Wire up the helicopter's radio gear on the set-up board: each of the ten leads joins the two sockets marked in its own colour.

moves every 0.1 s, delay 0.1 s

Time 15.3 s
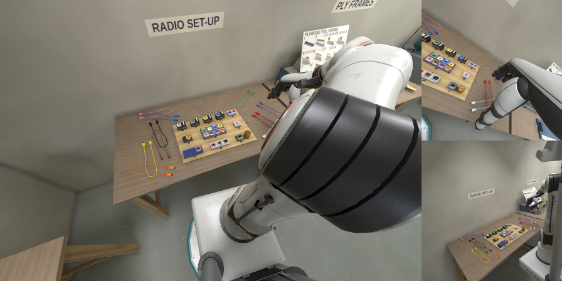C554 R580607381500600500475500597136t521485675i530648677m506649678r482650673l460647646e528528271

hold
Ri499500500m500497500
Ri497500500m500473498r500485502l500497502
Ri494500500m501438479r501441491l502469509
Ri493500499m502424446r502417458l509424494
Rm503447440r503432425l510415454
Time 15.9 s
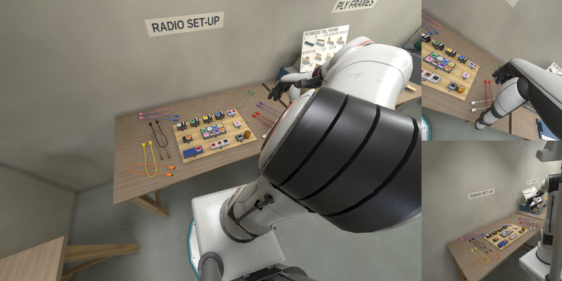C554 R580607381500600500475500597126t521485675i527648677m506615673r482624674l461637651e528528271

Rm502479459r502470436l506448436
Rl501487452
Rm500498491r501500492l500501482
Ri500501500m500500493r501500497l501502492
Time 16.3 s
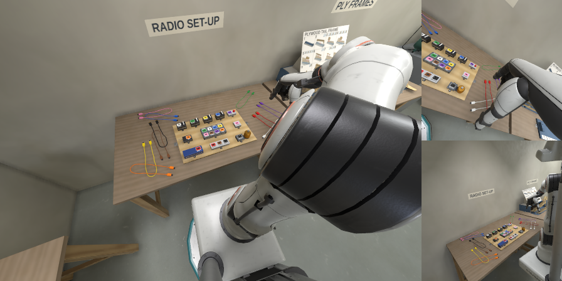C554 R580607381500600501475499597097t521484675i522643678m509562612r485557596l469554590e528528271

R496507500498500502500t500506501i500496500m500500495l501501495
R491518500495501504500t500511501i500490500
R481523501490504508500t500514501i500488500
R468521501485508511500t500513500i500489500
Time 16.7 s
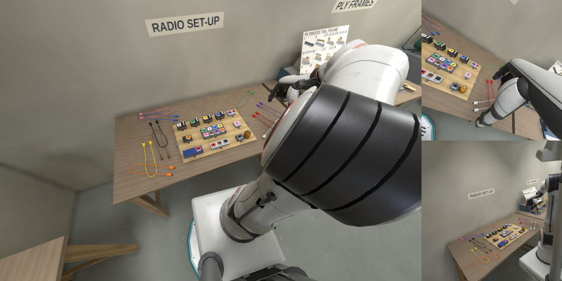C554 R576612381495600495477504597084t522493676i522635678m509562606r486557594l470555585e530528274

R459516501482511511500t500512500i500488500
R454511501481512510500t500513500i500488500
R452506500483511507500t500513500i500489500
R450505500483511505500t500511500i500488494
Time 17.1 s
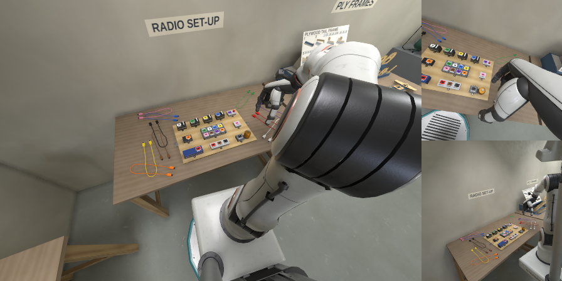C554 R560618380479594473488525596063t522507677i522621678m509562605r486557594l470555585e533528278

R448503499484511502500t500509498i500488488
R447502499485510500500t500509492i501488480
R446501499486510499500t500510485i501490485
R445501499486511497500i502490492
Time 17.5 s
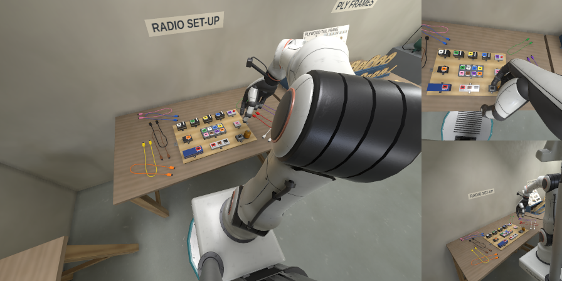C554 R533619378469583453504551586037t522524671i523602661m509562605r486557594l470555585e532528281

R445500498488511495500t500503491i501490498
R445499497490510493500t502507491i501494499
R446499497492510492500t502512494i500495500
R446499497495510492500i501495500
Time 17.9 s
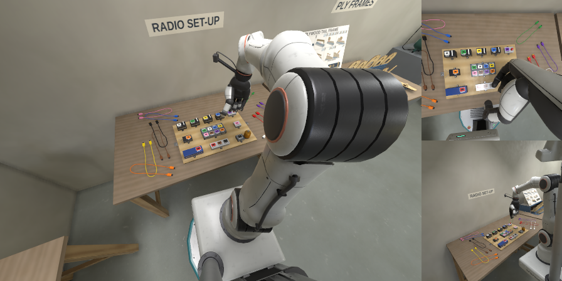C554 R509619377469577444523563574023t523533657i524592656m509562605r486557594l470555585e530529285

R447499496497511491500t501507499
R446499496498511490500
R446500496500511490500i500499500
R445501495502512490500t500502500
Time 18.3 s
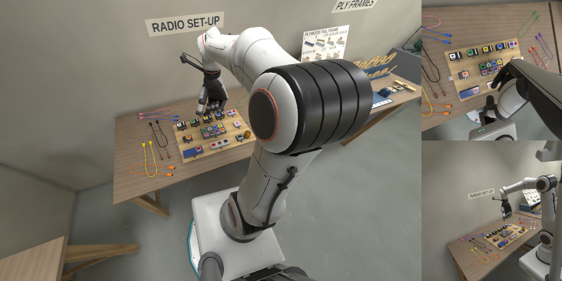C554 R488619375471579445542562566012t524542655i525588657m509562605r486557594l470555585e527529289

R444501494504512491500t500502500
R443503494506513491500t500500499i500499500
R444505494508514491500t500502499i500496499m500500498r500501498l500500499
R445507493509514492500t500502500i500499500m500500501r500501500l501500500
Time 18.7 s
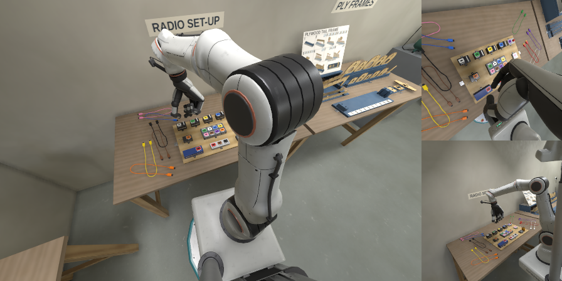C554 R463621373475586455563549560010t524543654i525588657m509562605r486557594l470555585e518531294

R444510493511514492500t500503500i500498499m500501500r499500500
R446514493512515493500t500501501i500502500m500500501l500500501
R447519492513515494500
R451524493514514494500m500500501
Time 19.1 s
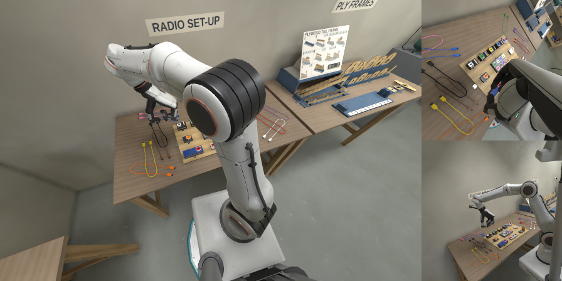C554 R436627371481596479583527548007t524546655i525587656m509562605r486557593l470555585e499538300

R458529494514512495500
R464534494512511496500
R471538495510508496500
R477542497507505495500
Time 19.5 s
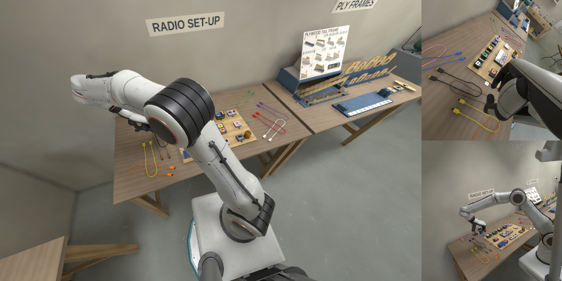C554 R419638370488599499592512537008t524545655i525588657m509562605r485557593l469555585e485546302

R484545499503502496500
R490546500500500496500
R495540500498499497500
R498529500498499498500
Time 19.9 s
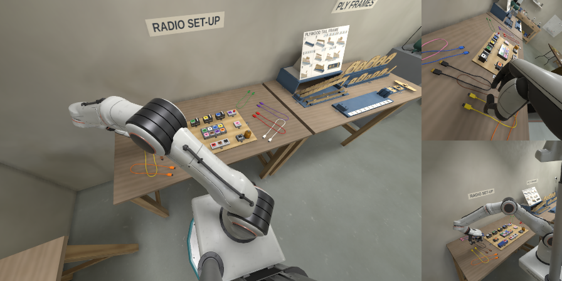C554 R411658369497600506594501533008t524545655i525588657m509562606r485557593l469555585e471559306

R501516500
R501506499499500500500
hold
hold
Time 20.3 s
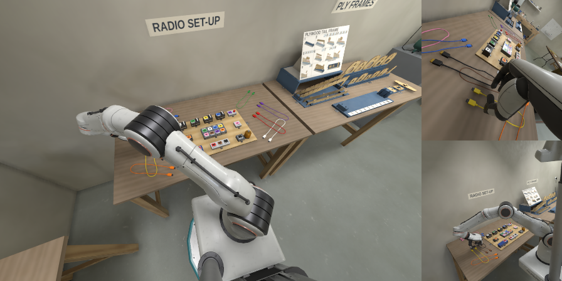C554 R410667369499600503594500534008t524545655i525588657m509562606r485557593l469555585e467565308

R502499500
hold
hold
R502498499
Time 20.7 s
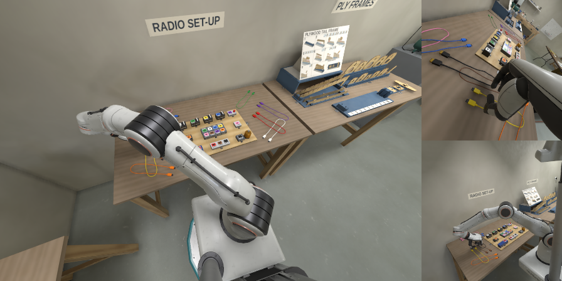C554 R411667369499600503594500534008t524545655i525588657m509562606r485557593l469555585e468565308

hold
R502498499
hold
hold
R498504508500498501500
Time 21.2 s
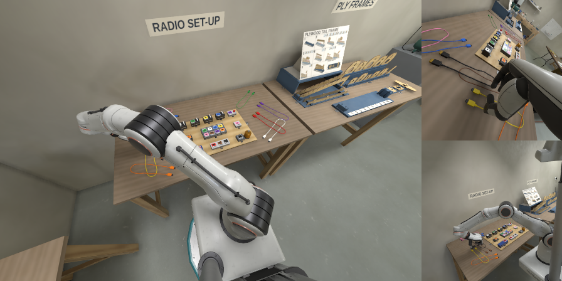C554 R411667369499600503594500534008t524545655i525588657m509562606r485557593l469555585e468564308

R494509516499497502500
R494513515499497502500
R496514510500498502500
R499514506
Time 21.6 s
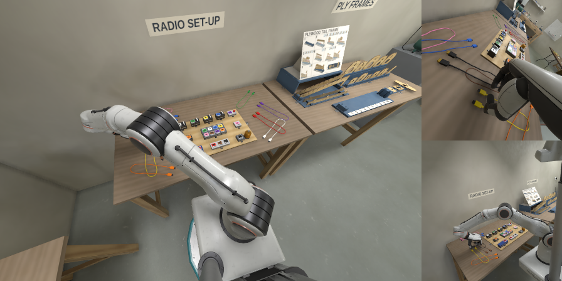C554 R408672374497600502593502538008t524545655i525588657m509562606r485557593l469555585e466569311

R499514504500499501500
R500512501
R501508500
R501503499
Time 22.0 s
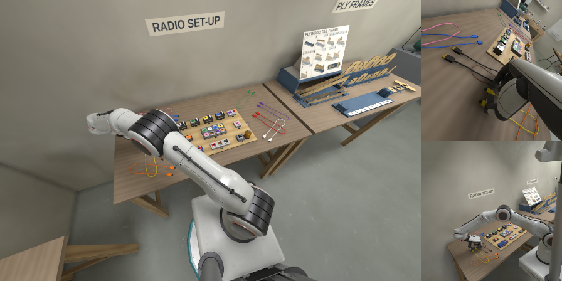C554 R408678376496600502592503538007t524546654i525588657m509562606r485557593l469555585e465571312

hold
R501502499
hold
Rt500501501i500497500
Rt500504501i500495500
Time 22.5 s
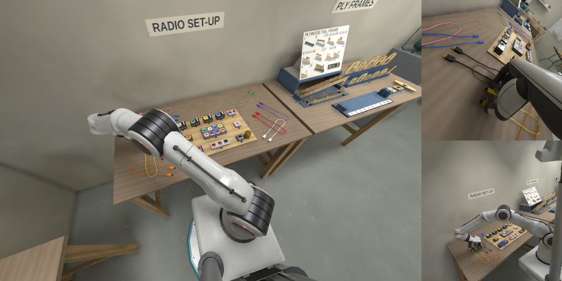C554 R407678376495600502592504538006t524547654i525588657m509562606r485557593l469555585e465571312

Ri500495500
Rt500503500i500495500
Rt500503500i501495500
Ri501495500
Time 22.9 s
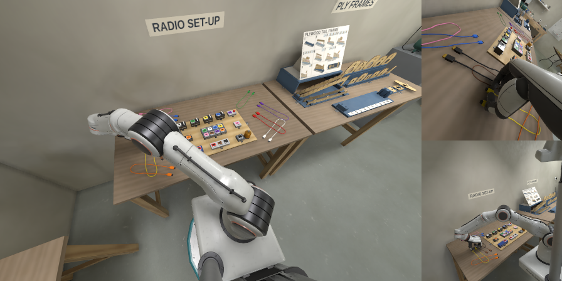C554 R408678376496600502592503538000t524552654i525583657m509562605r485557593l469555585e465572312

Rt500499500i500499500
Rt500502498i500496498m500500498r500500499l501500498
Rt500503499i500495498m500500496r500501496l501501496
R501498498m500500495r500500496
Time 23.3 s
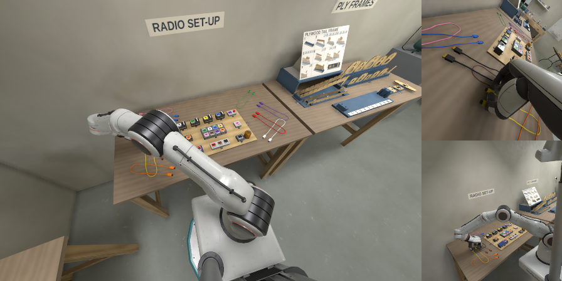C554 R408678376496600502592503538000t524552654i526582656m509562603r486557592l470556583e465572312

R501495498t501503499m500500496r500501496l501501497
R501491499t501504498i501496498m500500496r500501497l500500497
R501486499t501505498i501495498m500500496r500501497l500501497
R501480499t500506497m500500496r500501497l500501497
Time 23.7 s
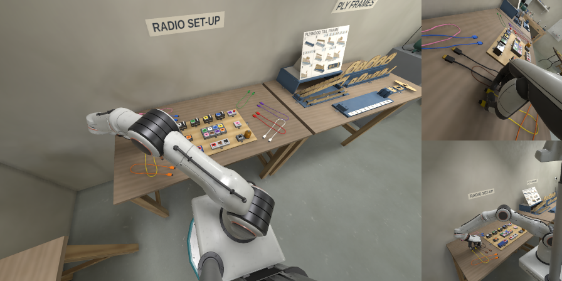C554 R408676376496600502592503538000t525551655i526581657m509562598r486558588l470557579e465571312

R501477499i501494497m500501496r500501497l501501497
R501478499t501507497i501493497m500501497r500501497
R501482500t501508496i501492496m500501497r500501497l500500498
R501489500m500501497r500501497l500501498
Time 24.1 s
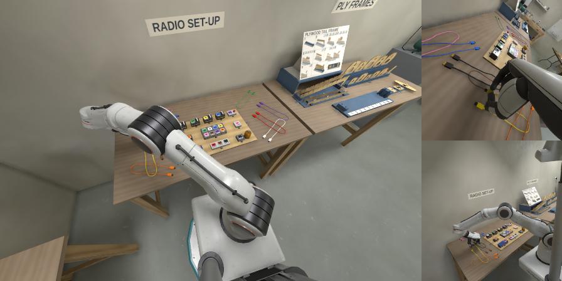C554 R408666376496600502592503538000t524551655i526581657m509563593r486559583l469558576e468567310

hold
Rt502509496m500500498r499501497l500501498
hold
R502497498
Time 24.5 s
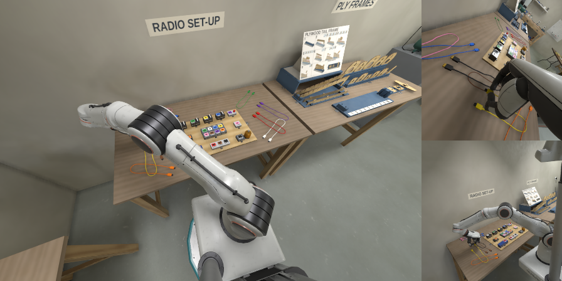C554 R408665376496600502592503538000t524551655i526581657m509563590r485560580l469559573e468567310

R505490496501499500500
R508481494501497501500t501509496m500501499r500501499l501500499
R509478493502489500500
R509479494504482499500
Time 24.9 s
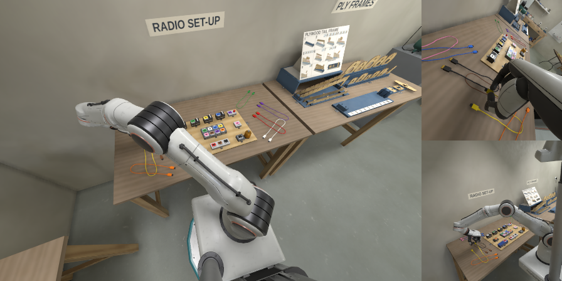C554 R410659374495600503589503546000t524551655i526581657m509564590r486560579l469559572e472559307

R507482494505478499500
R507483494505476499500
R507484494505475499500
R507485495505476499500
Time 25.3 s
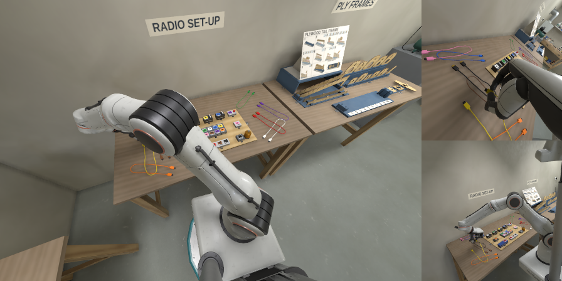C554 R412653373495600508570498571000t524551655i526581657m509564589r486561579l469559572e480549300

R507485496505475500500
R507485495505474501500
R508484494505473501500
R509485495505473502500
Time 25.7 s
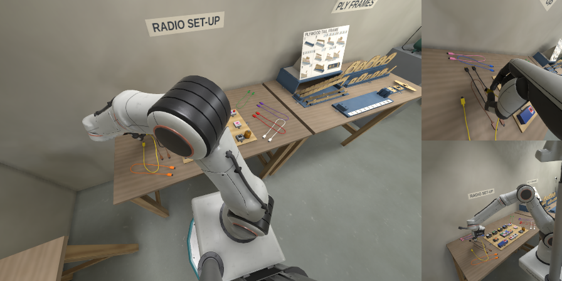C554 R415646371490599513537492593000t524551655i526581657m509564589r486561579l469559572e494538293

R509485496505474503500
R510486497504475503500
R511487497504475503500
R512487497504476503500
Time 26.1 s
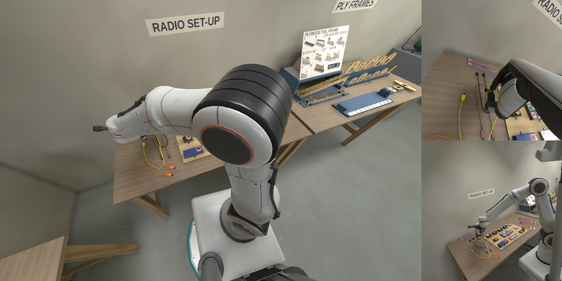C554 R418640369481597514493485599000t524551655i526581657m509564589r486561579l469559572e515530284

R512488498504478503500
R513489499505478502500
R515492499504479501500
R516493500503480501500
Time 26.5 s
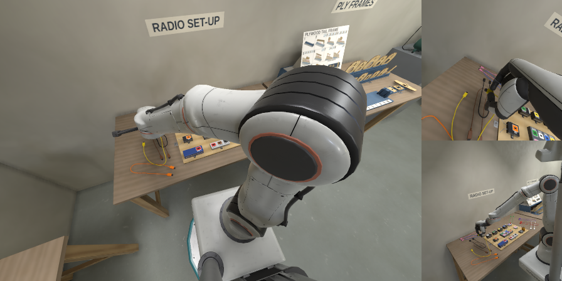C554 R422636368475596513464478591000t524551655i526581657m509564589r486561579l469559572e524528280

R516495501503480501500
R517497502503480500500
R518500503502480499500
R518503503501480498500
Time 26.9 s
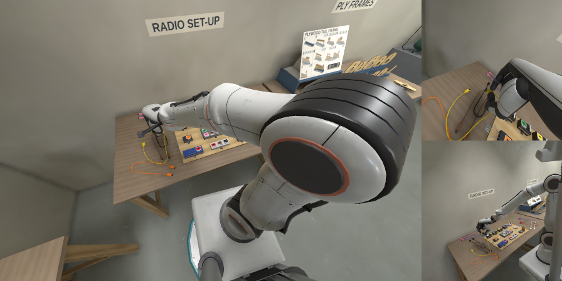C554 R430635368471595508435474571000t524551655i526581657m509564589r486561579l469559572e530528276

R518506504501480497500
R517507505500479496500
R518509506499477496500
R519512506499476495500
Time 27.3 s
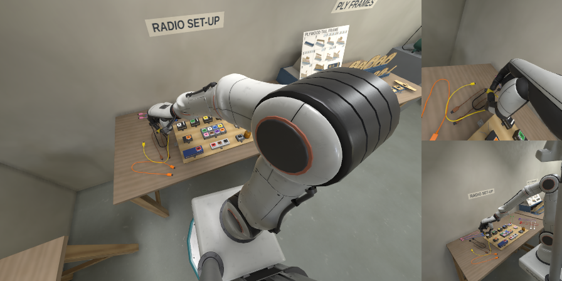C554 R437638370475597501414477546000t524551655i526581657m509564589r486561579l469559572e527528283

R520514507499475494500
R520516508499473494500
R522519509498472493500
R524522509497471492500
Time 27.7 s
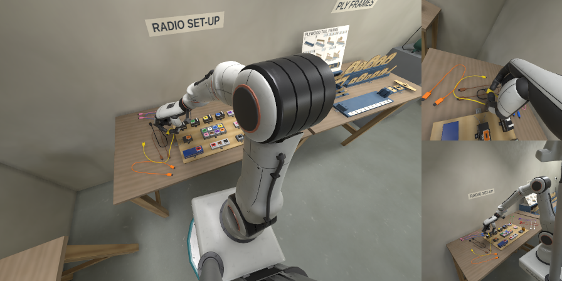C554 R447645372486599492401487507000t524551655i526581657m509564589r486561579l469559572e522532299

R525524508497472491500
R526527508497474491500
R523529506496479492500
R519531504495485494500
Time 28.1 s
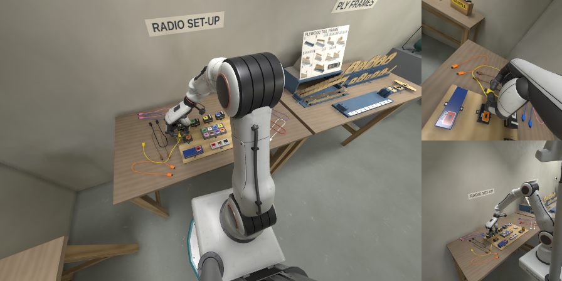C554 R459657374503599485405498470000t524551655i526581657m509564589r486561579l469559572e517540317

R514528502495493496500
R510523501495499497500
R506512500
hold
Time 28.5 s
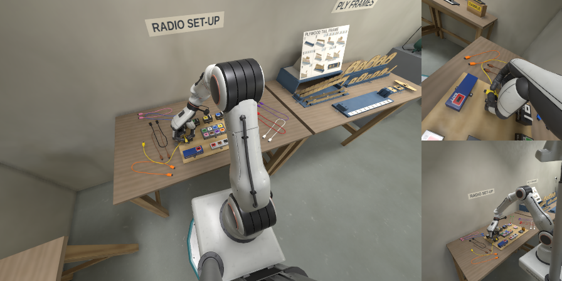C554 R464667375508597478407500464000t524551655i526581657m509564589r486561579l469559572e515546325

hold
hold
hold
hold
R500499499
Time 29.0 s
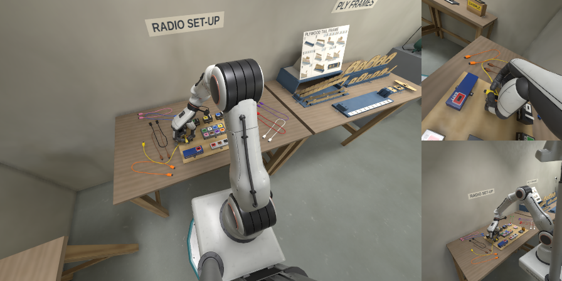C554 R464667375508597479407500464000t524551655i526581657m509564589r486561579l469559572e515546325

R499499499
hold
R501499499500501500500
hold
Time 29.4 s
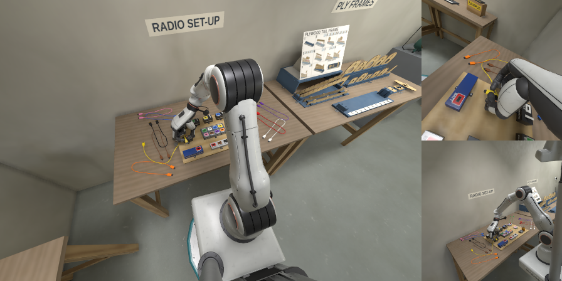C554 R463667375508597479407500464000t524551655i526581657m509564589r486561579l469559572e515546325

hold
R503505499
R505510499t501508497r500501500
R505510499t501507497
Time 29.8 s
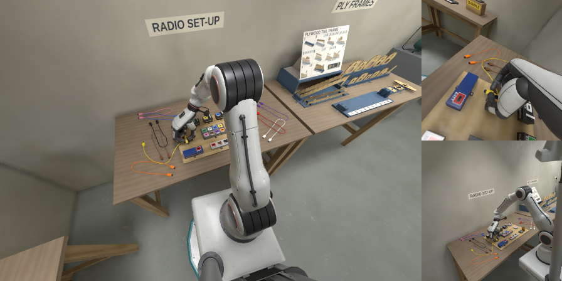C554 R464669375508597479406500465000t524551655i526581657m509564589r486561579l469559572e515546326

R502507499i501493496
R501506499
R501505499
R501505500t500507497
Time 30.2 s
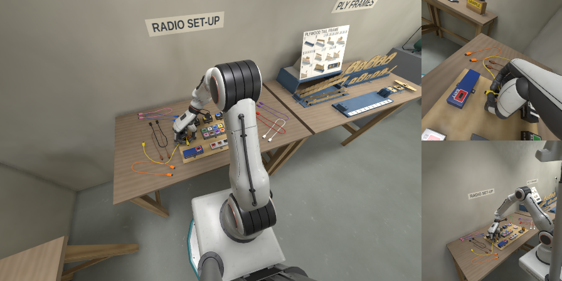C554 R465672375508597479406500465000t525551655i526580657m509564589r486561579l469559572e515547327

R500505500
R500506500
R501506499
R501507499
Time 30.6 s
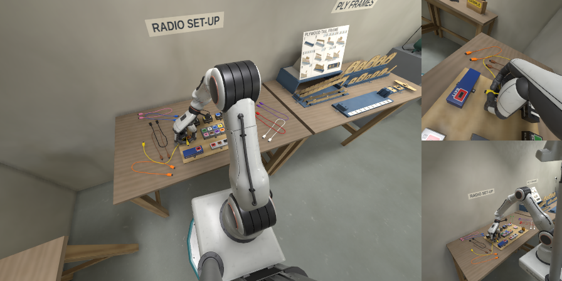C554 R465673375508597479406500465000t526551654i526581656m509564589r486561579l469559572e514548328

R501508499
hold
hold
hold
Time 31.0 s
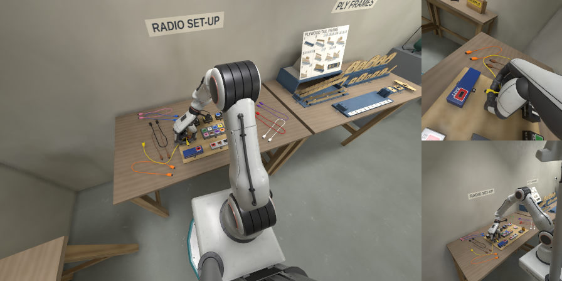C554 R465673375508598479406500465000t526552654i526581656m509564589r486561579l469559572e514548328

R501503499t499505499i501495498
R501500499t500502499i501498499
Rt500499500i500501500
Rt500498500
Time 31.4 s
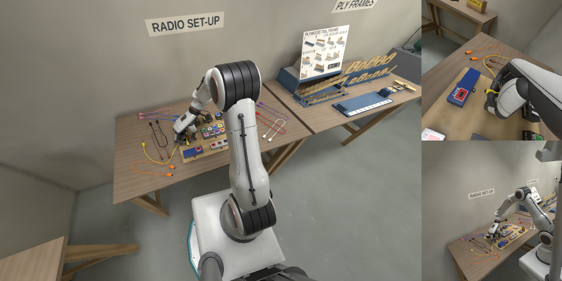C554 R465673375508597479406500465000t526551653i526582656m509564589r486561579l469559572e514548328

R501502499498500499500t500498500i499502500
R501503499497500499500
R501502499498500499500
hold
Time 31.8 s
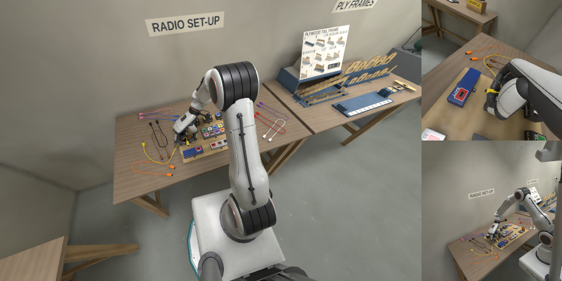C554 R465674375509597476406500465003t527550653i525584656m509564589r486561579l469559572e514549329

R500500499
Rt499499501
hold
hold
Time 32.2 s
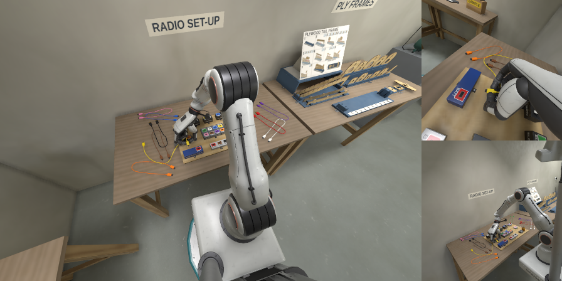C554 R465674375509597476406501465004t527549654i525584656m509564589r486561579l469559572e514549329

Rt497499501i500495500m500497516r500496514l501496513
hold
Rt498500501i500500499
R501501500t499510497i501493496m499501501r500500501l501500500
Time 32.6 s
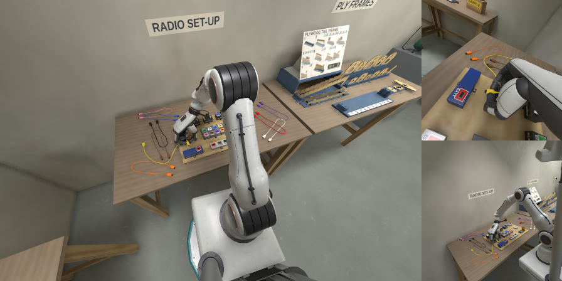C554 R465674375509597476406501465001t526549654i526582657m509561604r486557593l470555585e514549329

Rt500519492i503484491m500500496r500500496l501501496
Rt501524488i504478488m500500495
R500499499m500500495r500500496l501501496
R500496499m500500496r500500496l501501496
